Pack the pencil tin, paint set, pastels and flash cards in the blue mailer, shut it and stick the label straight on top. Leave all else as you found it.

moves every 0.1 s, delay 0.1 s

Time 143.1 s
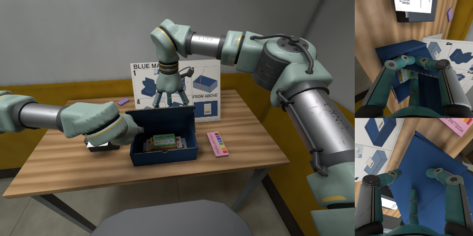C542 R496591359501600500513500401060t500462647i533519646m467518647e558535325 L461602338493579561444446563006t500513644i508499645m489495644e396548297

Ri499500500m500501500 Lt500501501i507495501m498499501
Lt500503501i507494500m498498501
Lt500504502i505494501m498498502
Lt500504501i503496500m497497501
L501498497t500503501i502497501
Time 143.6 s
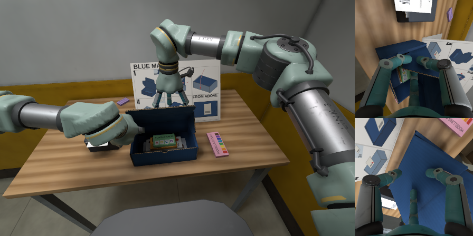C542 R496591359500600500513500401059t500462647i533518646m468518646e558535325 L461602338493579561444446563016t500516646i515493646m486493646e396548297

L501497494499500500500t500503500i503498500m497498500
Rm499502500 L501494484496500500500
L500491475494500500500t500502500i502499500m498499500
R501501496 L493488467491499499500
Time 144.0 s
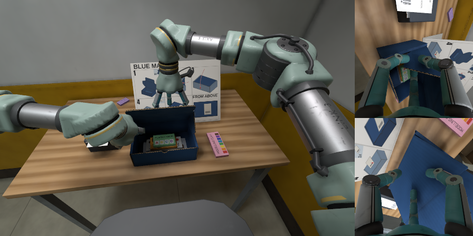C542 R496591359500600500513500401059t500462647i532518646m468518646e558535324 L461602336493580560444447564024t500520646i518490646m483490646e396547297

R501503493 L483487465488498497500i499500500m500500501
R502510488m500503501 L465487469485494495500t500496499i495502498m505502498
R502515483i500501501 L452486475483491493500t500497500i497501500m502501500
R503518482 L455480479481488492500i498501499m503501499
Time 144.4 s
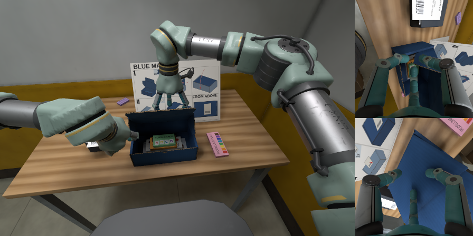C542 R496592357500600500513500401059t500462647i532518646m467518646e558535325 L456599327494586551441456568023t500520646i517490646m483490646e390545292

R503517485 L469472481480487492500t500496499i494504498m506504498
R502508492i500501500 L491461481479487492500t500501500i501500500m499500500
R501498501 L509453482478487493500t500497499i497502499m502502499
R500489508m498503500 L522450484478487494500t500499501i501500502m500500502
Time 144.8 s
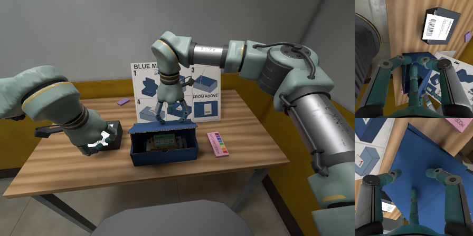C542 R497597353501600500513500401059t500462647i532519647m468519647e562539325 L445590320497596529428478566015t500517646i513493645m487493645e382541283

R499484513m498502500 L531451486478486495500t500497501i499501502
R499482515 L541457491478486496500t500497501i498501501m502501501
R498483516t500501500i499498499m500499500 L551464496478486497500t500496500i496502500m504502500
R498486519i500499500 L561472503478487498500t500495500i495502500m504502500
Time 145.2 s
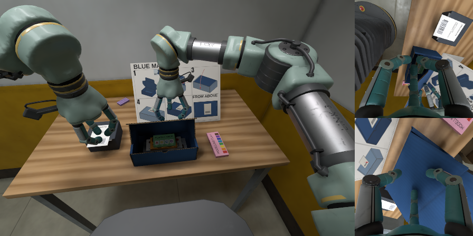C542 R496594356500600499513499401060t500462647i532519647m467520647e559536325 L453578316499600508419494559012t500514647i513493647m488493647e389534288

R496492522502500500500t500503500i498498500m503497500 L568479508479488498500t500495500i496502500m504502500
R492505526503500501500t500503499i496498499m504497499 L572484512480488499500t500495500i496502500m504502500
R488518530505500501500t500503500i497498500m502498500 L571488513482489499500t500495500i496503500m504503500
R484531533506500501500t500502500i497499500m502498500 L559492510485491500500t500496500i496503500m504503500
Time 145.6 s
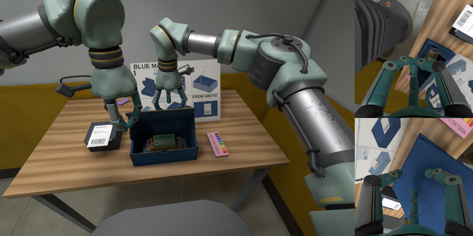C542 R495591363500600501513501401055t500465646i530517647m469518646e554535325 L472570317502599485412509547002t500508647i508495647m492495647e408530300

R481539534507500501500t500505499i494496498m506496498 L543494507489493500500t500496498i495503497m505503497
R480548530507500501500t500500501i499500500m501500500 L525496503t500494497i494504496m506504496
R480554524506500501500t500504499i495497499m505498499 L512497501i494504496m506504496
R483552515t500501501i501500501m500500501 Li494504497m506504497
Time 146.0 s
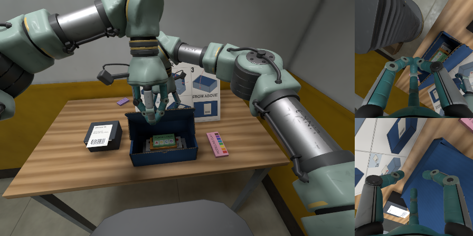C542 R489602374499600506513506401045t500468646i526515645m473515645e544543325 L487568319503596471408514537000t500507647i507496647m493496647e424529306

R487544507503500500500t500503499i497498499m503498499
R493528502t500499501i501501501m499501501
R497514500t500500501i501501501m499500501
Rt500499501
